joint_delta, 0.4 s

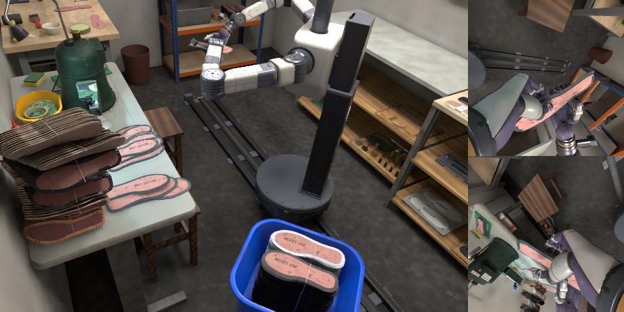R joints 110 38 -121 100 -56 18 -35, 622 -15 919, 37 93 0, 12 -5 -99, 47, tips 15 16 124, 20 78 125, 4 77 126, -12 78 122, -27 80 109. L joints 83 49 -84 115 -100 41 -4, 555 18 921, 37 -93 -3, -15 -9 98, 0, tips 16 -39 124, 21 -54 125, 4 -51 125, -12 -47 122, -28 -49 109. Torso joints 542. Base. Camera -275 1541 1706, 31 -69 -65, -89 -45 6

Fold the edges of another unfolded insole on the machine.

R501561505535496520474499t500500500i500500500m500500500r500500500l500500500 L500500500500500500499500t501485495i499508497m500504498r500502499l500499500 B500500500
